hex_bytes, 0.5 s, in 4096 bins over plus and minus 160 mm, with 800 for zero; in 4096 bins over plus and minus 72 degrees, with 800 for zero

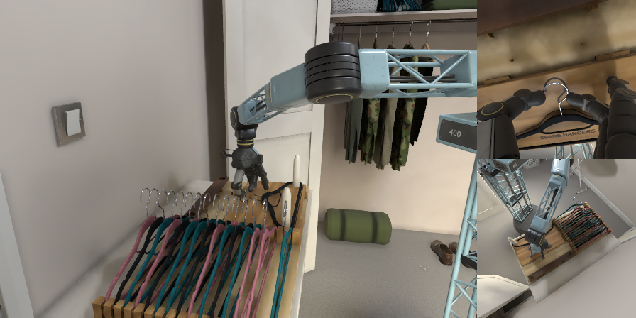R 24 487 1149, 2 100 -2, 50 1 87, 34, tips 0 -31 158, 30 100 175, 0 27 160, -30 100 175. Base. Camera 541, 0 30 96, 100 1 0

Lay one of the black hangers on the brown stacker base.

7F17EA80D800800800DF4800800800800800800800800800800800800800800800
